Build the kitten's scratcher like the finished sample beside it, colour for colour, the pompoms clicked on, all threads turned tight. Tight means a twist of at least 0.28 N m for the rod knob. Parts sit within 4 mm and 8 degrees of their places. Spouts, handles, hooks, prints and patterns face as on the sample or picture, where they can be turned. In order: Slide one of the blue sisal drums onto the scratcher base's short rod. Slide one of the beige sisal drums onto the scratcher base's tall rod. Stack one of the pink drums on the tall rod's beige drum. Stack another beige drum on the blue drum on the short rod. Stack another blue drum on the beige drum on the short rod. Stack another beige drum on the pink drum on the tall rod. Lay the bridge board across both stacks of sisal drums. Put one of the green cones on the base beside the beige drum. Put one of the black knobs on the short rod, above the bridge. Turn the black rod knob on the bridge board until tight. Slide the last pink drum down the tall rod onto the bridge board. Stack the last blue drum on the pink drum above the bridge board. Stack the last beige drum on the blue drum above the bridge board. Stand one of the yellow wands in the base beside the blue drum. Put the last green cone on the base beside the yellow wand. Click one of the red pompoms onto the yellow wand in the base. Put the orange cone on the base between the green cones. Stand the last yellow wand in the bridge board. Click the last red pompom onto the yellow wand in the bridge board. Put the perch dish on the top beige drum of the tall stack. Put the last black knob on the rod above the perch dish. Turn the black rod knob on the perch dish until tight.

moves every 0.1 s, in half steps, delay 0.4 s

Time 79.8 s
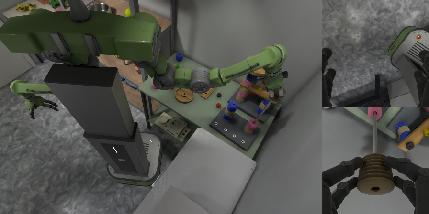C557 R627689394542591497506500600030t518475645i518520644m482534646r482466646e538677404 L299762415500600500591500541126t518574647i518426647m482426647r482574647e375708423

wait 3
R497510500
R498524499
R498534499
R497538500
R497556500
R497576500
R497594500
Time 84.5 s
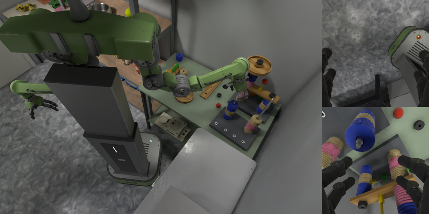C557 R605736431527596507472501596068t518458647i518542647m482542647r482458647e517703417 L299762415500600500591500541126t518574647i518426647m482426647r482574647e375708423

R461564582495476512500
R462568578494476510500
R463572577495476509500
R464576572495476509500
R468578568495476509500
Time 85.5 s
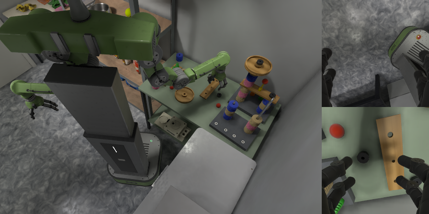C557 R585769474505600504434500575068t518458647i518542647m482542647r482458647e514706433 L299762416500600500591500541126t518574647i518426647m482426647r482574647e375708423

R495526509
R497508500
hold
hold
hold
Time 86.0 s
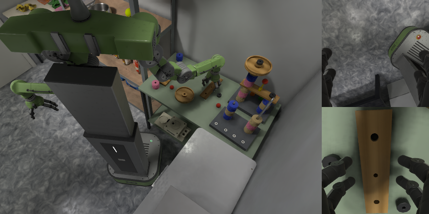C557 R580786483500600500423500564068t518458647i518542647m482542647r482458647e519703441 L299762416500600500591500541126t518574647i518426647m482426647r482574647e375708423

hold
R501498498
hold
R501498498
hold
hold
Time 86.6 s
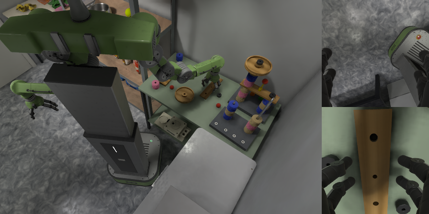C557 R580787483500600500423500564068t518458647i518542647m482542647r482458647e519703441 L299762416500600500591500541126t518574647i518426647m482426647r482574647e375708423

hold
R500516497
R500532497
R500540497
R501534498
R498522499
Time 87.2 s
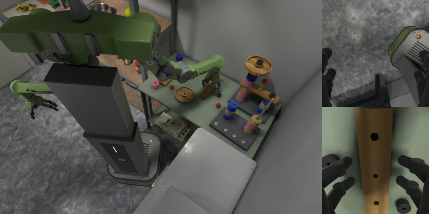C557 R580787483500600500423500564068t518458647i518542647m482542647r482458647e519703442 L299762416500600500591500541126t518574647i518426647m482426647r482574647e375708423

hold
hold
hold
hold
Rt500503500i500497500m500497500r500503500
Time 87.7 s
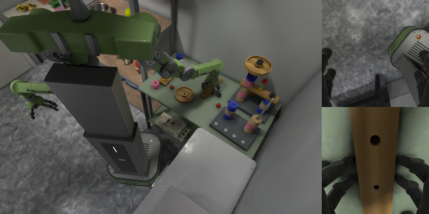C557 R581796483500600500423500564068t518458647i518542647m482542647r482458647e522701444 L299762416500600500591500541126t518574647i518426647m482426647r482574647e375708423

R500500500t500508500i500492500m500492500r500508500
R500502500t500512500i500488500m500488500r500512500
R498502499t500511500i500488500m500488500r500512500
Rt500505499i500492499m500492499r500507499
Rt500513496i500479495m500479495r500520495
Rt500522493i500467489m500467489r500532489
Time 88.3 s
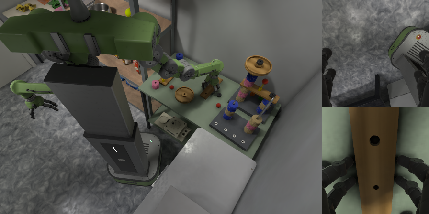C557 R581796483500600500423500564062t518461647i518539647m482539647r482461647e522701444 L299762416500600500591500541126t518574647i518426647m482426647r482574647e375708423

R500502497t500523493i500466489m500466489r500533489
Ri500467489m500467489
hold
R500498497
R500478497500498500500
R498452496500500500500
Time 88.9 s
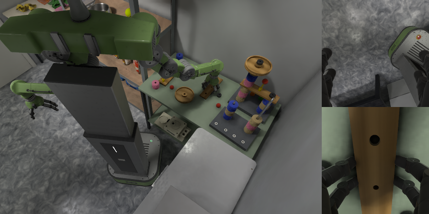C557 R581796483500600500423500564053t518466646i518535646m482535647r482466646e523701444 L299762416500600500591500541126t518574647i518426647m482426647r482574647e375708423

R496422486500510500500
R491406474500522500500
R490396462500530500500
R489396454500536500500
R492398448499538502500
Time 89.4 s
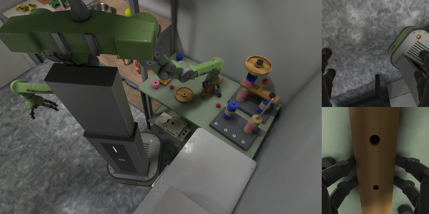C557 R581790483500600500423500564053t518466646i518535646m482535647r482466646e520702442 L300762416500600500591500541126t518574647i518426647m482426647r482574647e375708423

R493402444499540502500
R495402441499540502500
R498404438499538502500
R501406438499538502500
R502406436499540502500
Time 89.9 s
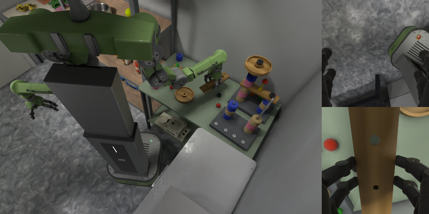C557 R578764472501600500444500583053t518466646i518535646m482535647r482466646e512706434 L299762416500600500591500541126t518574647i518426647m482426647r482574647e375708423

R506406434499540502500
R510408433499538502500
R516408432499538502500
R519408432499540502500
R522412432499540502500
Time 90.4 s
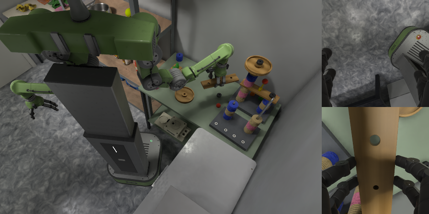C557 R578741457501600501476500597053t518466646i518535646m482535647r482466646e510702428 L299762416500600500591500541126t518574647i518426647m482426647r482574647e375708423

R526414430499538502500
R532414432500538500500
R539414433498538499500
R545420436498538499500
R550424435498538499500
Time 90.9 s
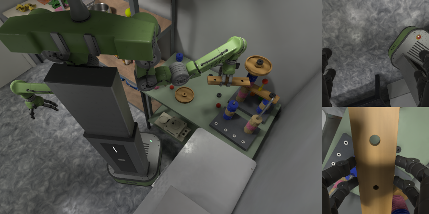C557 R583718440500600500510500600053t518466646i518535646m482535647r482466646e513685423 L299762415500600500591500541126t518574647i518426647m482426647r482574647e375708423

R559430437500538500500
R568438439500538500500
R574456447498536499500
R575478456498532499500e570476483
R550508472500522497500e543498487
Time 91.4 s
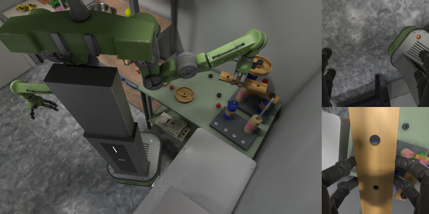C557 R594698423500600500543500590053t518466646i518535646m482535647r482466646e522665417 L299762415500600500591500541126t518574647i518426647m482426647r482574647e375708423

R523528488500514497500e515516495
R504526498e501524498 Le500500500
hold
hold
hold
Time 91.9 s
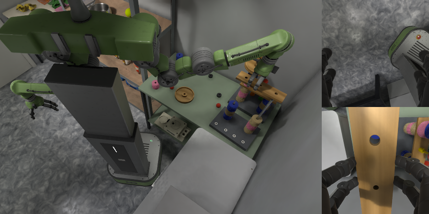C557 R611692412499600500565500576053t518466646i518535646m482535647r482466646e538654412 L300762415500600500591500541126t518574647i518426647m482426647r482574647e375709423

hold
hold
R498510499498500499500
R497524500
R497530500e494518500
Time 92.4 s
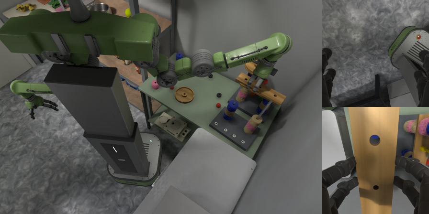C557 R611694412500600500566500575053t518466646i518535646m482535647r482466646e538657412 L299762415500600500591500541126t518574647i518426647m482426647r482574647e375709423

R497530500e493512499
R497528500e493516499
R497532500e497526500 Le500502500
R498532499
R498536499
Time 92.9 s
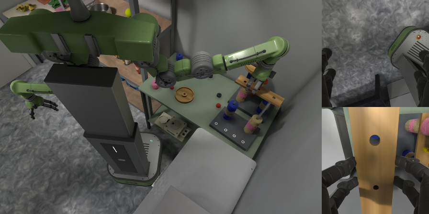C557 R611699412500600500566500575053t518466646i518535646m482535647r482466646e538660412 L299762415500600500591500541126t518574647i518426647m482426647r482574647e375708423

R497552500
R497568500
R497580500
R497586500
R497588500
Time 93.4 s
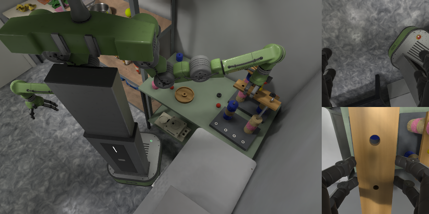C557 R611709412500600500566500575053t518466646i518535646m482535647r482466646e537666412 L299762415500600500591500541126t518574647i518426647m482426647r482574647e375708423

R497586500
R497572500
R497556500
R497540500
R498530499
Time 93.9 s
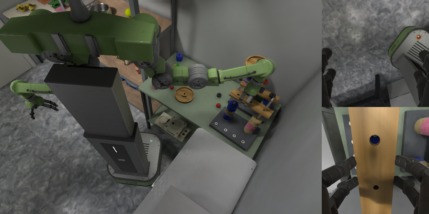C557 R611731412500600500566500575053t518466646i518535646m482535647r482466646e535679412 L299762415500600500591500541126t518574647i518426647m482426647r482574647e375708423

R498524499
R497524497
R497522500
R497522500
hold
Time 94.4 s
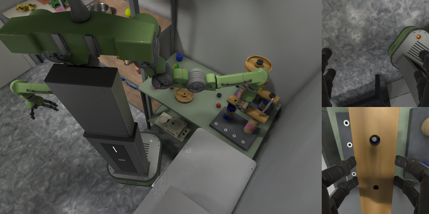C557 R611743412500600500566500575053t518466646i518535646m482535647r482466646e534687412 L299762415500600500591500541126t518574647i518426647m482426647r482574647e375708423

R497502500
hold
hold
Rt500511497i500483496m500483496r500517496
Rt500501500i500499500m500499500r500501500
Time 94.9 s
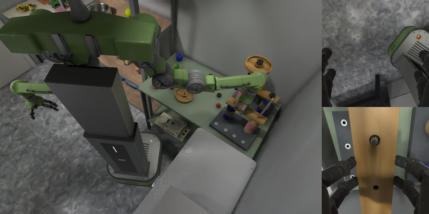C557 R611748412500600500566500575053t518466646i518535646m482535646r482466646e534689412 L299762415500600500591500541126t518574647i518426647m482426647r482574647e375708423

R498498499t500499500i500501500m500501500r500499500
Rt500499500i500501500m500501500r500499500
Rt500498500i500501500m500501500r500499500
Rt500498500i500502500m500502500r500498500
Rt500494500i500506500m500506500r500493500
Rr500494500
Ri500503500r500496500
R496498502t500499500i500501500m500501500r500499500
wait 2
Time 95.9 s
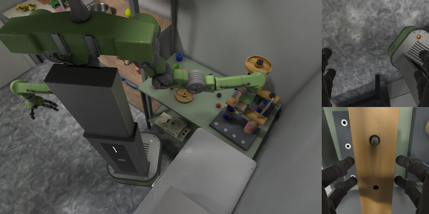C557 R611748412500600500566500575065t518459646i518540647m482540647r482460647e534689412 L299762415500600500591500541126t518574647i518426647m482426647r482574647e375708423

hold
R498478499
R496456505500498500500
R483440523500490500500
R467442545500480500500
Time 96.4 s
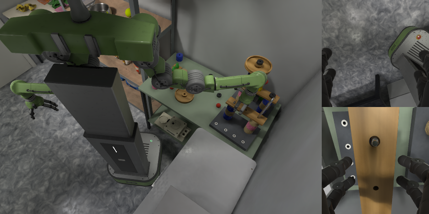C557 R611748412500600500566500575069t518458646i518542646m482542647r482458647e534689412 L299762415500600500591500541126t518574647i518426647m482426647r482574647e375708423

R450454571500472500500
R439472587500468500500
R432484597500464503500
R432488597500464503500
R432490597500464503500
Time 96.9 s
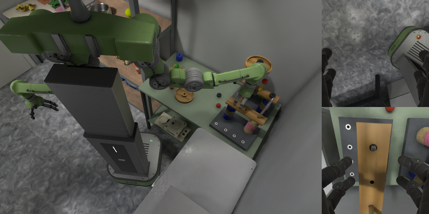C557 R607737418501600500559500581069t518458646i518542646m482542647r482458647e531687414 L299762415500600500591500541126t518574647i518426647m482426647r482574647e375708423

R431492596500466500500
R432494595502466501500
R434496596502464501500
R434496596500464503500e468494528
R432496597502464501500e470494529
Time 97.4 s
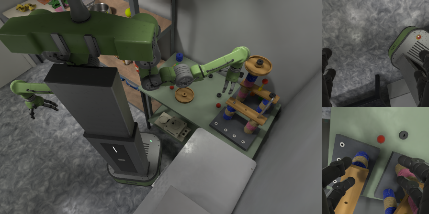C557 R590733442501600500532500595069t518458646i518542646m482542647r482458647e519689423 L299762416500600500591500541126t518574647i518426647m482426647r482574647e375708423

R434498596502466501500e472496529
R432498595502466501500e477500530
R435496594502466501500e480496530
R435498594502464501500 Le500508500
R435498594500464500500
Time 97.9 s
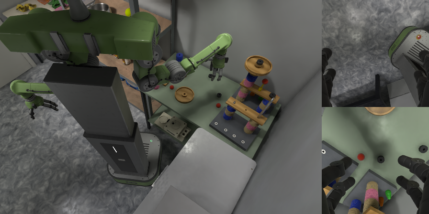C557 R573732467501600500501500600069t518458646i518542646m482542647r482458647e509689430 L299762415500600500591500541126t518574647i518426647m482426647r482574647e375708423

R432498595500466500500
R433496593502466501500
R433500593502466501500
R435498594502466501500
R435498594502466501500
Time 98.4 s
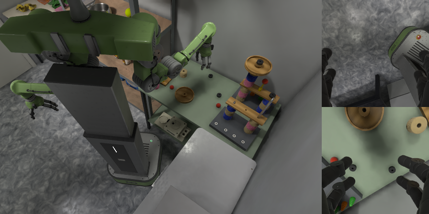C557 R556732491501600499470501595069t518458646i518542646m482542647r482458647e503689438 L299762416500600500591500541126t518574647i518426647m482426647r482574647e375709423

R435496594502464501500e490482555
R435498594503464500500e486478556
R435498594503464500500
R435498592503466500500
R436496590502468501500
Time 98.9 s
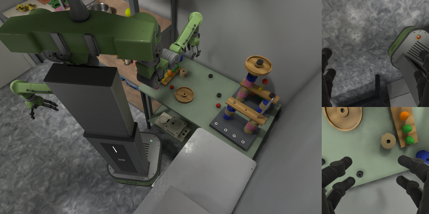C557 R539732516500600499443501582069t518458646i518542646m482542647r482458647e501687451 L299762416500600500591500541126t518574647i518426647m482426647r482574647e375708423

R443496582502470501500
R456496567503474500500
R467496548503482500500
R483498523503492500500
hold
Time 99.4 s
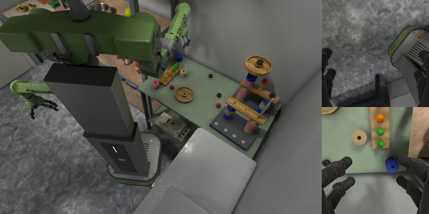C557 R522732540500600499421501561069t518458646i518542646m482542647r482458647e497680467 L299762416500600500591500541126t518574647i518426647m482426647r482574647e375708423

R503498497502500501500
hold
hold
hold
hold
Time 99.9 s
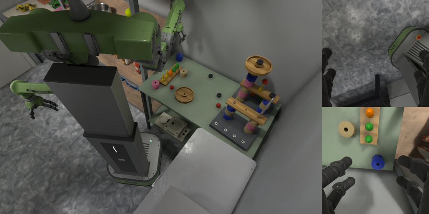C557 R516732549501600500415501552069t518458646i518542646m482542647r482458647e495676475 L299762416500600500591500541126t518574647i518426647m482426647r482574647e375708423

R503500497
R504500495
hold
hold
hold
hold
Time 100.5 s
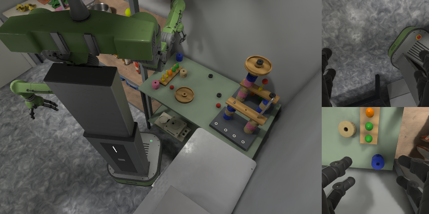C557 R517732549500600500415500552069t518458646i518542646m482542647r482458647e495676475 L299762416500600500591500541126t518574647i518426647m482426647r482574647e375708423

R500504497e500504500 L501506498e500506500
R500514497e500514500 L501516498e500516500
R500528497e500528500 L500528497e500530500
R501538498e500538500 L500538497e500540500
R501548498e500546500 L501550498e500546500
R498554499e500550500 L500554500e502548501
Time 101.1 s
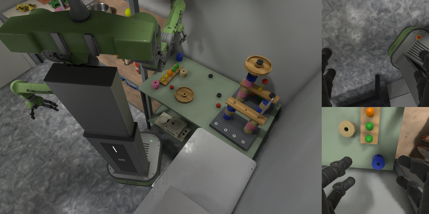C557 R517732549500600500415500552069t518458646i518542646m482542647r482458647e495676475 L299763416500600500591500541126t518574647i518426647m482426647r482574647e375709423

R498552499e500550500 L500554500e500550500
R500548497e500548500 L500550497e500550500
R501544498e500548500 L500546497e500548500
R500548497e500548500 L500546497e500548500
R500546497e500548500 L501548498e502548501
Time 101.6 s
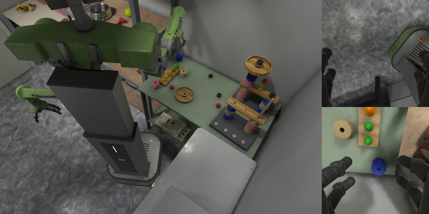C557 R517744549500600500415500552069t518458646i518542646m482542647r482458647e495686475 L299775416500600500591500541126t518574647i518426647m482426647r482574647e375719423

R500546497e500548500 L501548498e502548501
R501542498e500546500 L500544500e500546500
R501544498e500544500 L500542500e500546500
R500544497e500544500 L498544499e500546500
R500544497e500546500 L500546497e500546500
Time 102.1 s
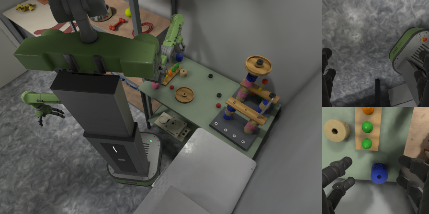C557 R517757549500600500415500552069t518458646i518542646m482542647r482458647e495699475 L299787415500600500591500541126t518574647i518426647m482426647r482574647e375731423

R498544499e500546500 L501546498e500546500
R500544500e500546500 L501546498e502546501
R501544498e500546500 L501546498e500546500
R501540498e500544500 L500540497e500544500
R500530497e500536500 L498528499e500540500
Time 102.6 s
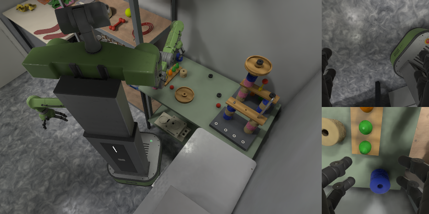C557 R517769549500600500415500552069t518458646i518542646m482542647r482458647e495711475 L299799416500600500591500541126t518574647i518426647m482426647r482574647e375743423

R500516497e500522500 L498516499e500526500
hold
L501502498
L501502498
hold
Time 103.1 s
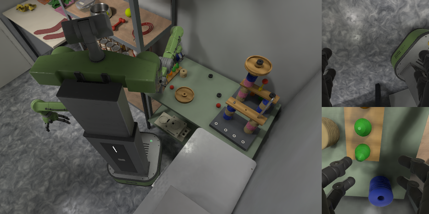C557 R517778549500600500415500552069t518458646i518542646m482542647r482458647e495722475 L299809416500600500591500541126t518574647i518426647m482426647r482574647e375754423

hold
R512494492500502500500t500505500i500495500m500496500r500504500
R523490485500504500500t500510500i500490500m500490500r500510500
R528494482501504498500t500512500i500488500m500488500r500512500
R526502482500504500500t500511500i500488500m500488500r500512500
Rt500503499i500495499m500495499r500505499
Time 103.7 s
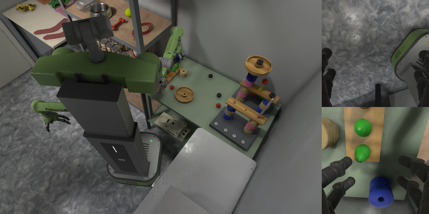C557 R517779549500600500415500552069t518458646i518542646m482542647r482458647e495723475 L299809416500600500591500541126t518574647i518426647m482426647r482574647e375756423

R507500495t500511497i500484496m500484496r500516496
Rt500501500i500499500m500499500r500501500
Rt500508499i500489498m500489498r500511498
Rt500497502i500505502m500504502r500496502
hold
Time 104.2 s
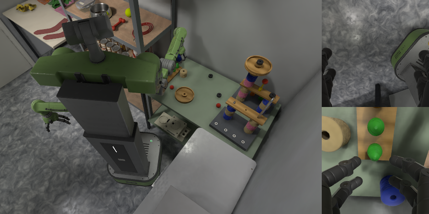C557 R523778545500600500416500555041t518471646i518528646m482529647r482471647e498723473 L299809416500600500591500541126t518574647i518426647m482426647r482574647e375756423

R498506499
R500520500t500499500
R501532498
R501540498
R500542497
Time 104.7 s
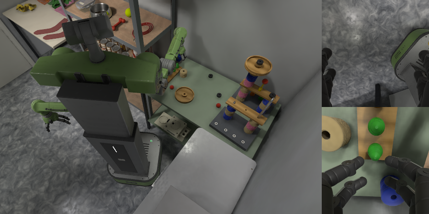C557 R523778545500600500416500555033t518475646i518524646m482524646r482476646e498723473 L299809416500600500591500541126t518574647i518426647m482426647r482574647e375756423

R500536497503500500500
R500524497
hold
hold
hold
